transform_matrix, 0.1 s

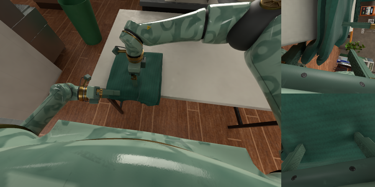R 462 71 21, 0 -1 -100, 100 4 0, 110. L 341 158 5, 24 -90 -36, -16 -40 90, 93. Base. Head 8 66. Camera 175 9 435, 40 6 -91, 14 -99 0
right matrix: -0.044 0.999 -0.001 0.462 0.999 0.044 -0.010 0.071 -0.010 -0.001 -1.000 0.021; gripper: 0.110
left matrix: 0.959 -0.159 0.236 0.341 0.155 -0.403 -0.902 0.158 0.238 0.901 -0.362 0.005; gripper: 0.093
base: 0.000 0.000 0.000
head: 0.141 1.150

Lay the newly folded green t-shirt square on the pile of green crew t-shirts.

right matrix: -0.045 0.999 -0.003 0.462 0.999 0.045 -0.010 0.071 -0.010 -0.004 -1.000 0.020
left matrix: 0.967 -0.141 0.210 0.340 0.137 -0.405 -0.904 0.159 0.212 0.904 -0.372 0.010; gripper: 0.085
